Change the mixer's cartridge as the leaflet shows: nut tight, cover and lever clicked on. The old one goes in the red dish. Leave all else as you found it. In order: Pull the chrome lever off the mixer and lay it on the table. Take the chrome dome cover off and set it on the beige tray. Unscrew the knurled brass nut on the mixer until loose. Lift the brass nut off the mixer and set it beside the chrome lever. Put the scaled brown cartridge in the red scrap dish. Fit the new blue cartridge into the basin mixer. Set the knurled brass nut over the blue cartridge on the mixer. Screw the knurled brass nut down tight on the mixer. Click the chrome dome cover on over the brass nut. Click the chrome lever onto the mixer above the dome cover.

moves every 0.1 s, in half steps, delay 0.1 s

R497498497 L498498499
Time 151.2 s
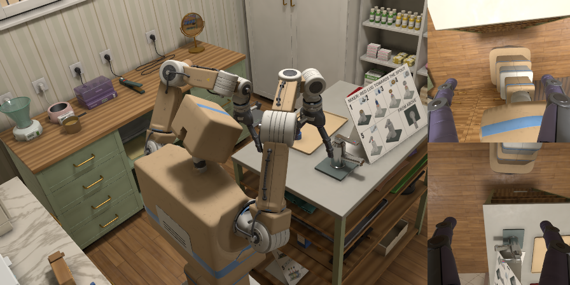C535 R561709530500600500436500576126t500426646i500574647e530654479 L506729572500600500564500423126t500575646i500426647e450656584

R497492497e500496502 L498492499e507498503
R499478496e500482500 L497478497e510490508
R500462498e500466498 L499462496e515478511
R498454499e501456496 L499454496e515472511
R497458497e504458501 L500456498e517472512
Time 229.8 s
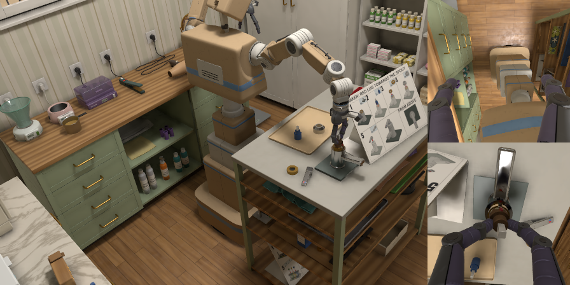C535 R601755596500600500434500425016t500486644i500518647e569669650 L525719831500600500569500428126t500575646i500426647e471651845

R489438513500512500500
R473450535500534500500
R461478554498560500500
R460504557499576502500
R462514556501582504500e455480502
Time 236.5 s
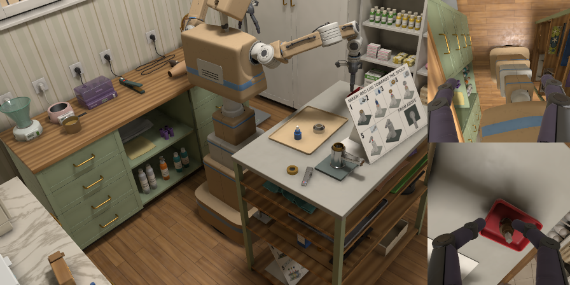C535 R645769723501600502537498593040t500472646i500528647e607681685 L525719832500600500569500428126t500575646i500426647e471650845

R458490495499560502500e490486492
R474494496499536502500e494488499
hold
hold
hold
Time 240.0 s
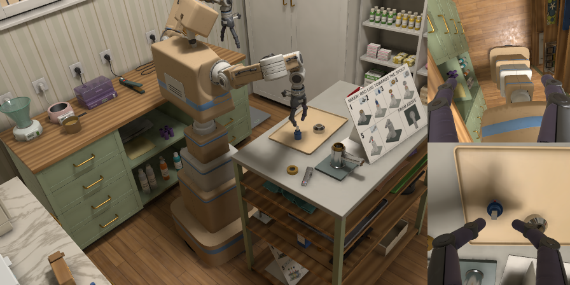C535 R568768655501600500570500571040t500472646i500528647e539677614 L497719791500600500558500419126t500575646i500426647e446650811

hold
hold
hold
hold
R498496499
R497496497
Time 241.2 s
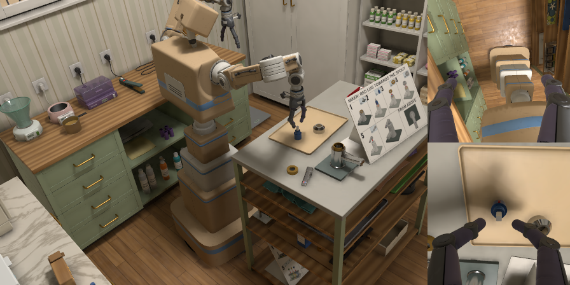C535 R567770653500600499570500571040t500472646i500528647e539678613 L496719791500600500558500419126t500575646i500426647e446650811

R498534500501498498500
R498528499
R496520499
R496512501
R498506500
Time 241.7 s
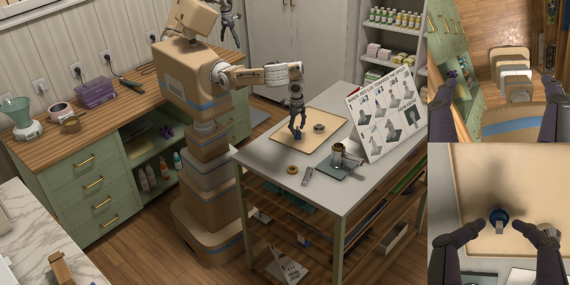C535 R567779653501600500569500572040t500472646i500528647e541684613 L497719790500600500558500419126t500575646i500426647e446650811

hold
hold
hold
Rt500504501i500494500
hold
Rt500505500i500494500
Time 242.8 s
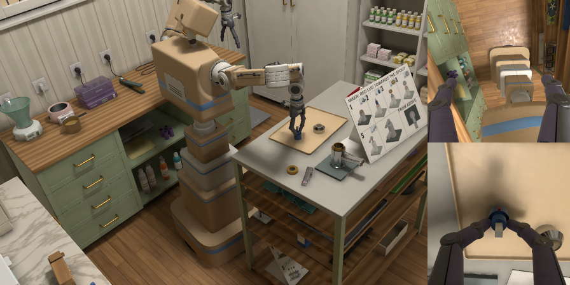C535 R567780653501600500569499572022t500480646i500519647e542685613 L497719791500600500558500419126t500575646i500426647e446650811

Rt500526486i500463478
Rt500539473i500447456
R496486499500494500500t500540471i500444449
R496466499500486500500t500539473i500442447
R502450491498468500500t500539472i500442448
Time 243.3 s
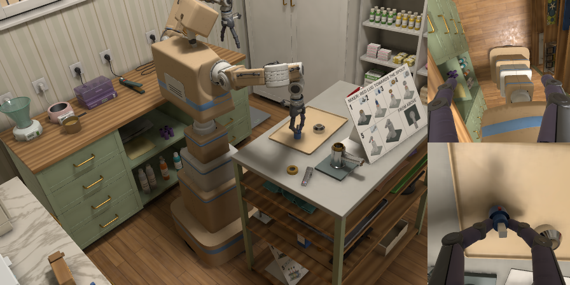C535 R567778653501600500567499574017t500485644i500519648e541684613 L497719791500600500558500419126t500575646i500426647e446650811

R510444479498440500500
R515446468500420502500
R520450461500412502500
R525454455500412500500
R526458451500412500500
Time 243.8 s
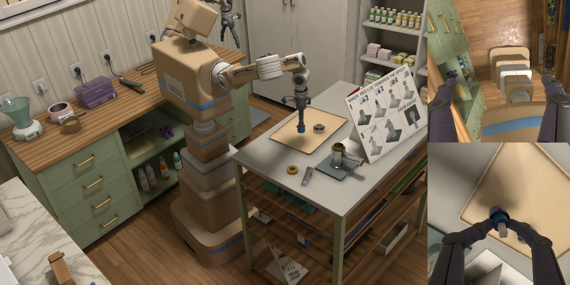C535 R571765646500600500510500600017t500486644i500519648e535675612 L496719790500600500558500419126t500575646i500426647e446650811

R527460449500412500500e485464514
R529462446498412499500
R528464444498412499500
R528466444500412500500
R530468442500412500500
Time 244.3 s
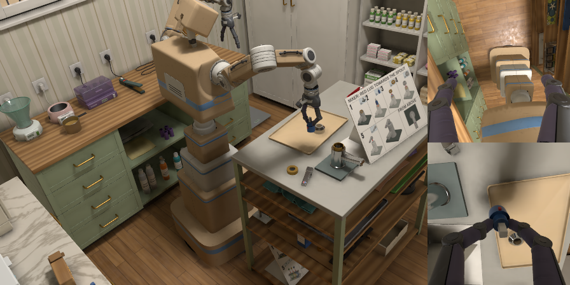C535 R580755631500600500435500576017t500486644i500519648e530666615 L497719791500600500558500419126t500575646i500426647e446650811

R533470439498412500500
R533472439498412499500
R533476439500412498500 L496498501
R535480437500412500500
R534484435500412500500
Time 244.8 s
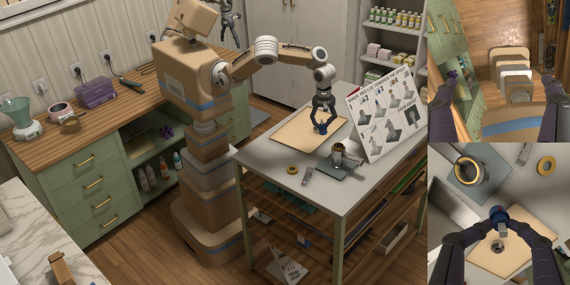C535 R589749615499600500400499505017t500486644i500519648e533661622 L496719791500600500558500419126t500575646i500426647e446650811

R535490437500416498500
R533496439500422498500
R528504444498432499500
R521510456498448499500
R512508471500466498500
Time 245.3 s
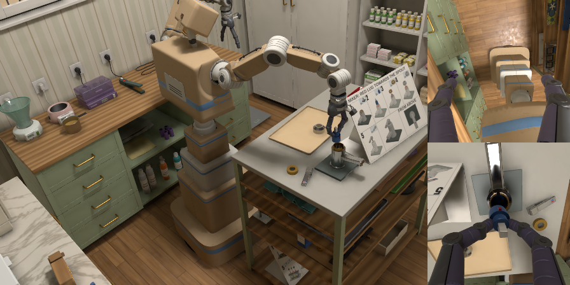C535 R599749599499600499420499439017t500486644i500519648e544666629 L497719790500600500558500419126t500575646i500426647e446650812

R504502489t500537474i500443451
R498498499500496498500t500533479i500448460
Rt500528484i500453468
Rt500523488i500460476
Rt500519491i500465481
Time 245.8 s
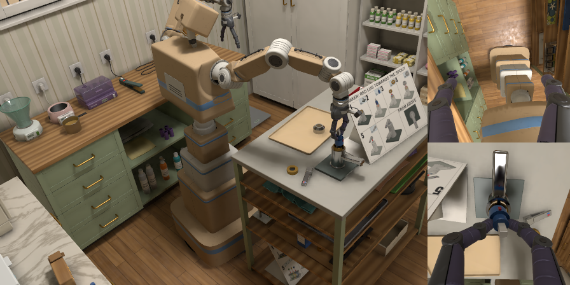C535 R600750596500600500428499431017t500485644i500519648e546669628 L496719791500600500558500419126t500575646i500426647e445650812

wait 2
R497496503
hold
Rt500521490i500463479
Rt500522489i500462478
R496496501498500500500t500523489i500460477
R499498504492502508500t500524488i500459476
R500502508485504516500t500525487i500458474
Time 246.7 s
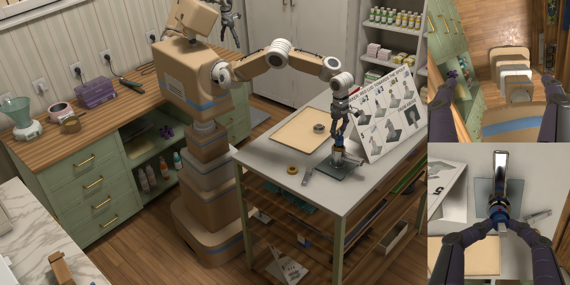C535 R600750596500600499427499431017t500485645i500519648e546669628 L496719790500600500558500419126t500575646i500426647e446650812

R500506508488502511500t500526486i500457473
R499508502
R496510499500500500500
R494514499
R496518501
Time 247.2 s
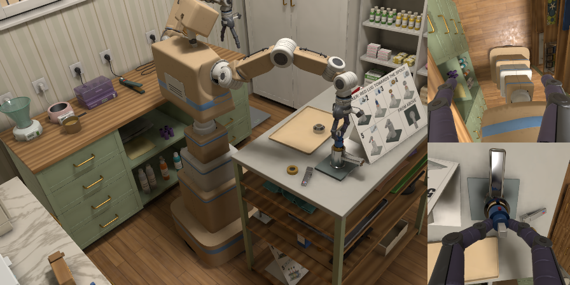C535 R601752597492599492427488433017t500485645i500519648e551672634 L497719791500600500558500419126t500575646i500426647e445650812

R497518503t500528485i500455471
R496514501t500531481i500450464
Rt500534478i500446458
Rt500538474i500443451
Rt500539472i500442447
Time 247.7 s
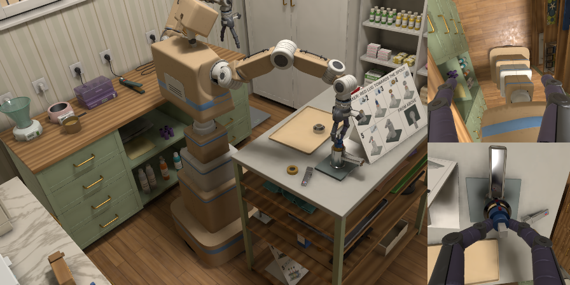C535 R601756597492599492427488433017t500486644i500520648e552673633 L496719791500600500558500419126t500575646i500426647e446650811

R496504501
R496510501
R496518501
R496524501
R496526501
R496524501
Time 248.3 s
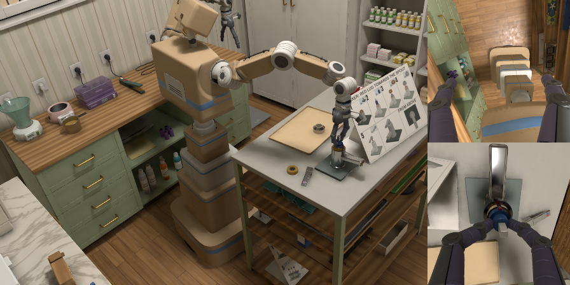C535 R601758597492599491427488433017t500486644i500520648e552674632 L496719791500600500558500419126t500575646i500426647e446650811

R496518501
R496514501
hold
R496508501
R494502501
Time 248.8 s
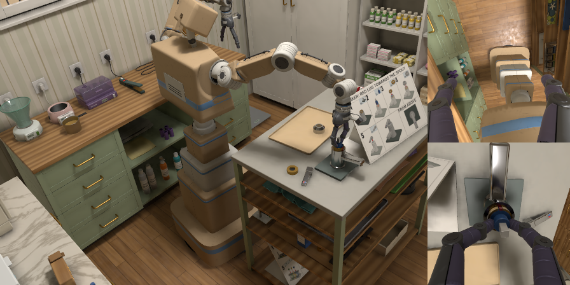C535 R601760597492599491427488433017t500487644i500521648e553675632 L496719791500600500558500419126t500575646i500426647e446650811

R494498501
R494496501
hold
hold
R496494501t500534478i500444456
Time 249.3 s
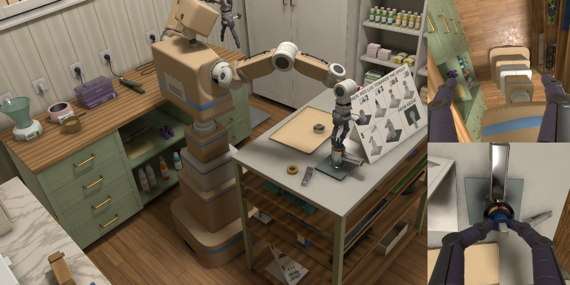C535 R601760597492599492427488433017t500486644i500520648e552675632 L497719790500600500558500419126t500575646i500426647e446650811

Rt500531481i500447461
R496496501t500520489i500459475
Rt500496500i500490494
R496494501t500478502i500515498
R497490503t500474502i500520499
R499476504t500474502i500523500
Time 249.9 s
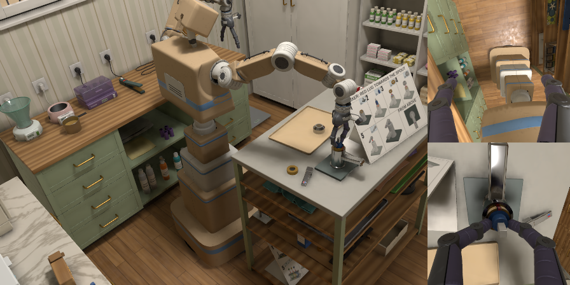C535 R600760597492599492427488433022t500482644i500521646e552674632 L496718790500600500558500419126t500575646i500426647e445650812

R496460501500498500500t500491500i500511500
R487446499500490500500t500499500i500502500
R473444500501478498500t500503500
R447480500503464497500
R421526498505454497500
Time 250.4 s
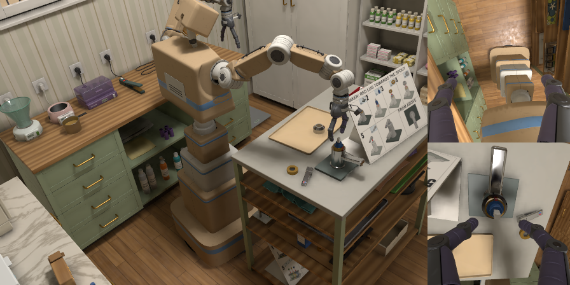C535 R597750597494599492435490425061t500460646i500539646e548668633 L497719791500600500558500419126t500575646i500426647e445650812

R413552497506454499500
R414558499506456499500
R414560499506458499500
R414558499506460499500
R416558499504462499500
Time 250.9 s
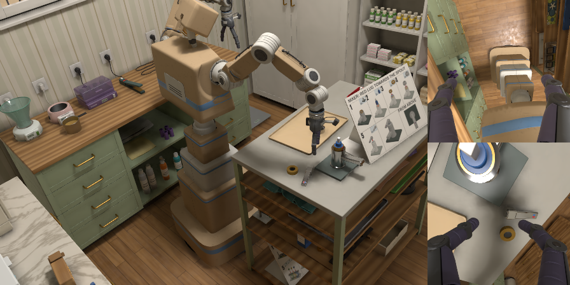C535 R575764597499600496471496405060t500461646i500538646e534660624 L496719790499600500558500419126t500575646i500426647e446650811

R416556499504464499500
R424548499504470501500
R436538498504474501500
R447528500502480500500
R457520502502486500500
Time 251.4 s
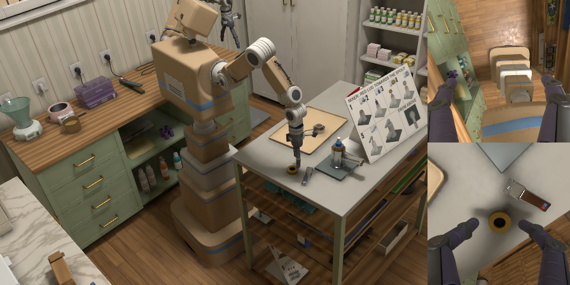C535 R556778596500600499500499400060t500461646i500538646e528661618 L496719790500600500558500419126t500575646i500426647e446650811

R476508501
R490500500500498500500
hold
hold
R500508498
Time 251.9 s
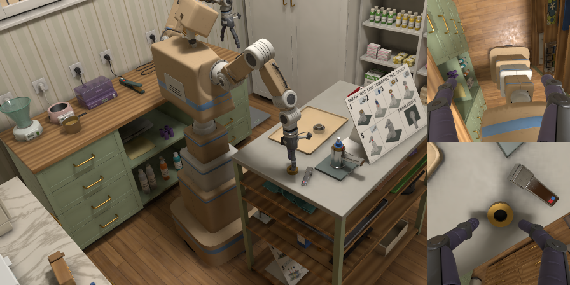C535 R552780596500600500504500400060t500461646i500538646e526662617 L496719791500600500558500419126t500575646i500426647e446650811

R499518496500500502500
R499524496
R500524498
R498520500
R496514501
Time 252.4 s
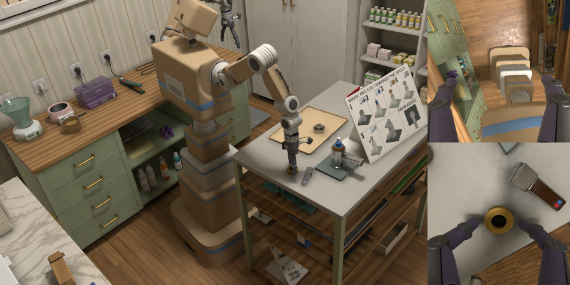C535 R552786596499600500504500400060t500461646i500538646e529666614 L497719790500600500558500419126t500575646i500426647e446650811

R496508501
R498502500
hold
R498498500
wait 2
Rt500505500i500495500
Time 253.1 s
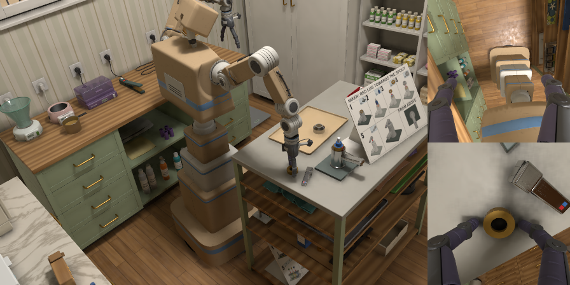C535 R552789596499600500504500400060t500461646i500538646e530668613 L496719791500600500558500419126t500575646i500426647e446650811

hold
Rt500505500i500495500
Rt500505500i500495500
Rt500505500i500495500
Rt500505500i500495500
Rt500501500i500499500
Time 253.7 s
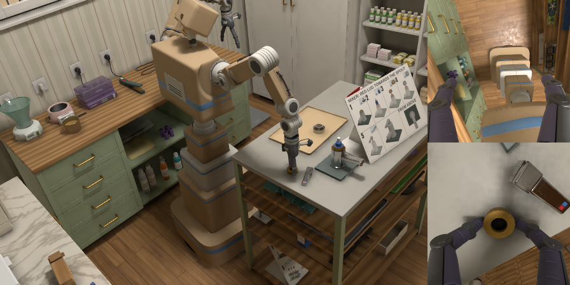C535 R552789596499600500504500400045t500469646i500531647e530668613 L496719791500600500558500419126t500575646i500426647e446650811

Rt500517495i500475492
Rt500534486i500452476
Rt500545475i500441458
R498492500i500442459
R498474500t500544474i500441458
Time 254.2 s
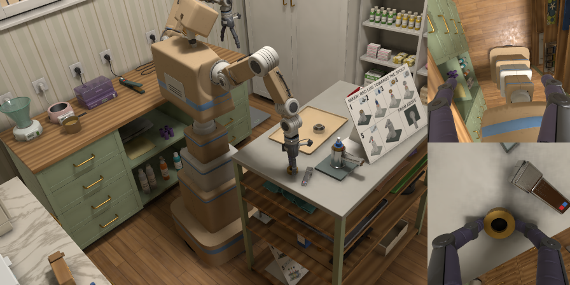C535 R552789596499600500504500400039t500473645i500529646e530668613 L496719790500600500558500419126t500575646i500426647e446650811

R502450501500498500500t500543475
R521428501500496500500t500543476
R541414501500496500500
R560412501500496500500
R572416502500496500500
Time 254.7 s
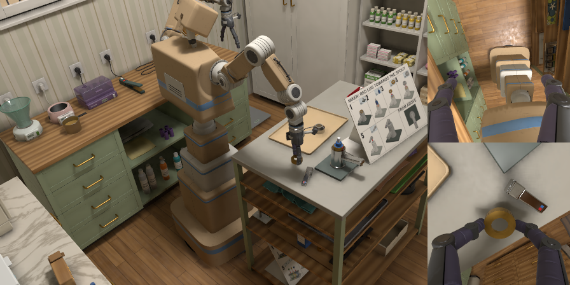C535 R557775596499600500506500400039t500473645i500529646e527660619 L496719791500600500558500419126t500575646i500426647e446650811

R580422502500496500500
R587426503500494500500
R589432502500494500500
R591440502500494498500
R585456503501496498500
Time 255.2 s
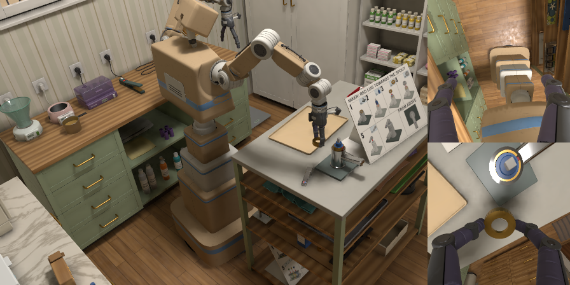C535 R580755596499600499511500401039t500473645i500529646e534657628 L497719791500600500558500419126t500575646i500426647e446650811

R577470503502496500500
R564484502
R545496500500498498500
R522498499
hold
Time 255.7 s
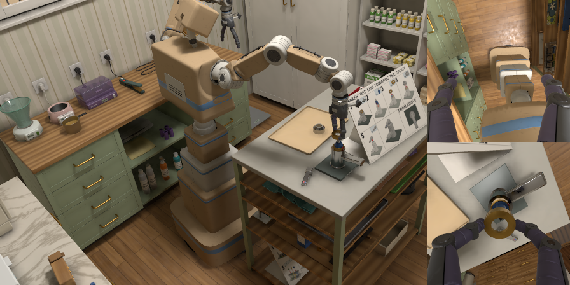C535 R600749597498600500515500401039t500473645i500529646e545666630 L497719791500600500558500419126t500575646i500426647e446650812

hold
hold
R496500501498500499500
R496508501
R496516501
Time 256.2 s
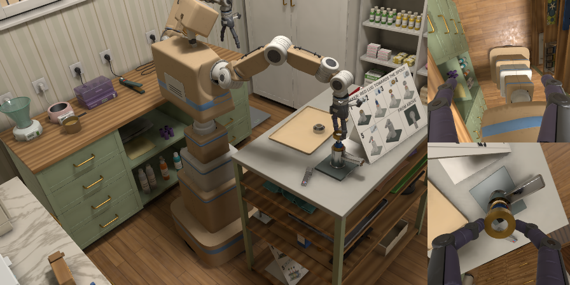C535 R600749597499600499515499401039t500473645i500529646e546667631 L496719791500600500558500419126t500575646i500426647e445650812

R496522501
R496528501
R496528501
R496524501
R496520501
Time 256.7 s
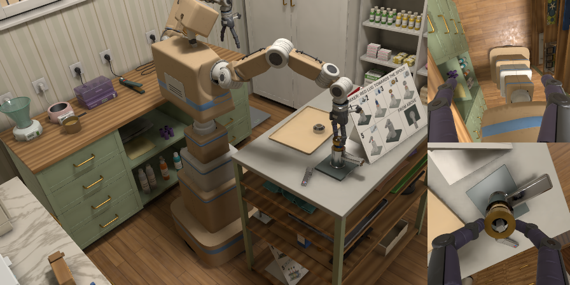C535 R600757597499600499515499401039t500473645i500529646e547669629 L497719790500600500558500419126t500575646i500426647e446650812

R496514501
R496508501
R496506501
R496504501
R496500501
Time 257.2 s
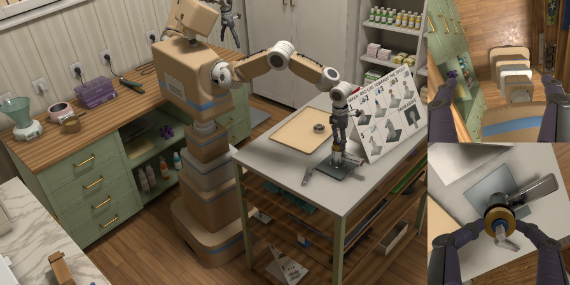C535 R600761597500600499515499401039t500473645i500529646e548671629 L497719791500600500558500419126t500575646i500426647e446650812

hold
hold
R496500501500510500500
R496500501500526500500
R496500501500562500500
R496500501500598500500
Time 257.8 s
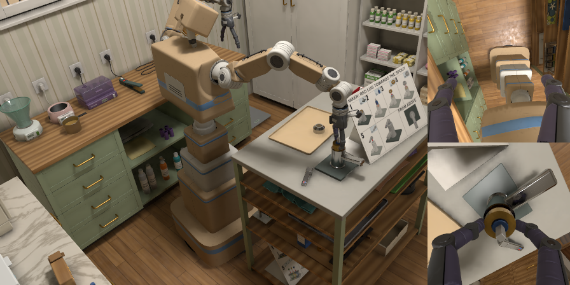C535 R600761597500600499501499400039t500473645i500529646e548672628 L496719791500600500558500419126t500575646i500426647e446650811

R498500500500614500500
R498500500500620500500
R496500501500618498500
R496500501500620498500
R496500501500620500500
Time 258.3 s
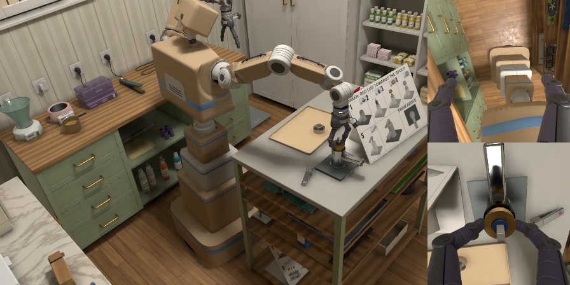C535 R601761596500600500414499449039t500473645i500529646e548675625 L496719791500600500558500419126t500575646i500426647e446650811

R496500501500622500500e513532493
R496500499500618500500
R496500499500618498500
R496500499500620498500
R496500501500620498500
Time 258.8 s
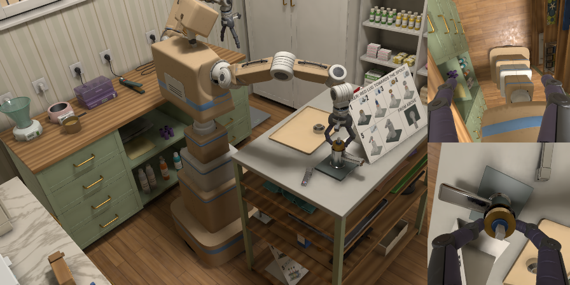C535 R601761596500600500415500553039t500473645i500529646e549681623 L496719791500600500558500419126t500575646i500426647e446650811

R494500501500620500500
R494500501502622500500
R494500501500618498500e501510496
R494500501500620498500e497498497
R494500501500618500500e498496500
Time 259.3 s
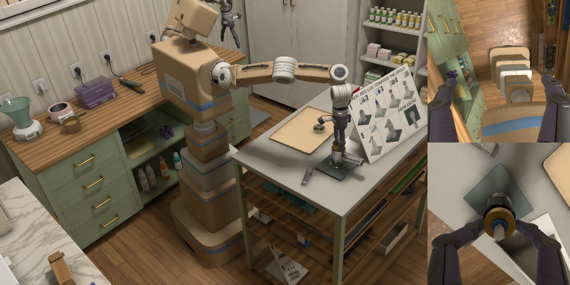C535 R600761596501600500508500600039t500473645i500529646e550684622 L497719791500600500558500419126t500575646i500426647e446650811

R494500501500620500500
R494500501500620498500e500500498
R494500501500618498500e497498497
R494500501500618498500e500496500
R495500503500620500500
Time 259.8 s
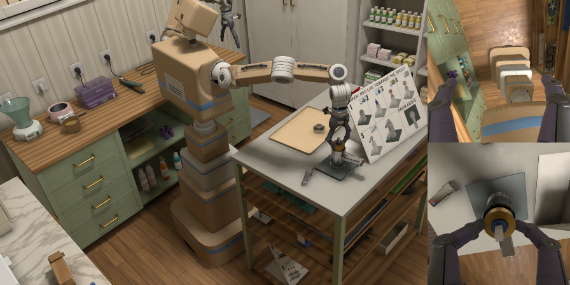C535 R600761596501600499587499549039t500473645i500529646e549684621 L496719791500600500558500419126t500575646i500426647e446650811

R495500503500618500500e505502505
R497500503500610500500
R494500501500572498500
R494500501
R496500501500506500500
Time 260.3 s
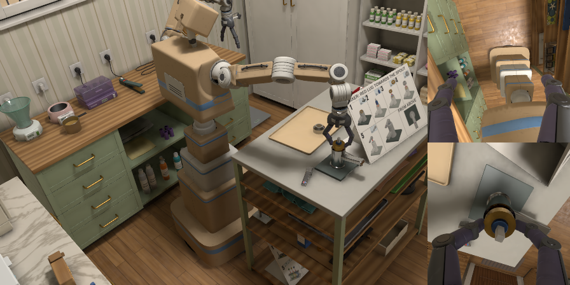C535 R600761596501600498590499456039t500473645i500529646e550684621 L497719791500600500558500419126t500575646i500426647e446650811

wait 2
Rt500534484i500450472
Rt500512497i500480495
Rt500499500i500501500
R494500501500498500500t500497500i500503500
R494500501500492500500t500496500i500504500
R496498501500480500500
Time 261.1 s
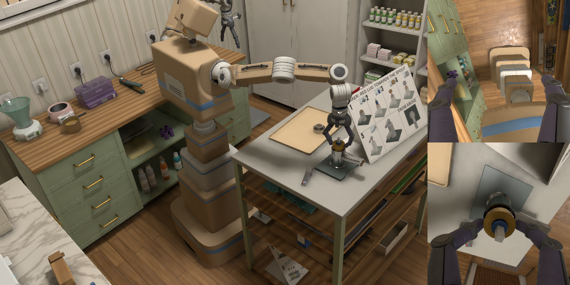C535 R600761596500600498590499456044t500470645i500532646e550684621 L497719791500600500558500419126t500575646i500426647e446650811

R496496501500442500500
R494494501500404502500t500498500e496480507
R496494501502384501500t500497501
R496494499502382501500
R498494499500382500500i500501501
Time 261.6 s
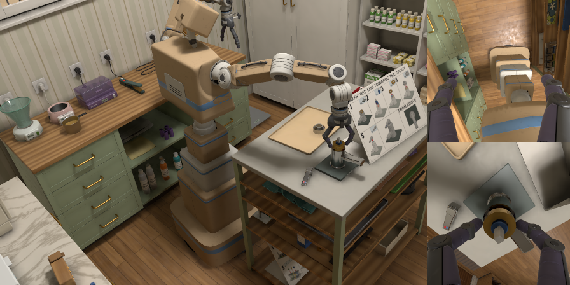C535 R600761596500600499599500517051t500466645i500534646e548681622 L496719791500600500558500419126t500575646i500426647e445650811

R498494499500384500500
R498494500500384500500
R496494501500382502500
R496496501500382502500
R498496500500384500500
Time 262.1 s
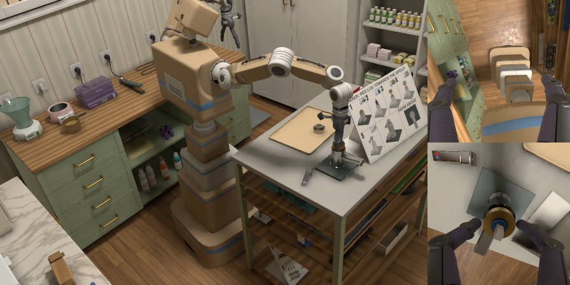C535 R600761596500600500540500592053t500465646i500535647e548676624 L496719791500600500558500419126t500575646i500426647e445650811

R498496500500382500500
R496496501500382500500
R496496501500382500500
R498496500502382500500
R498496500502382500500
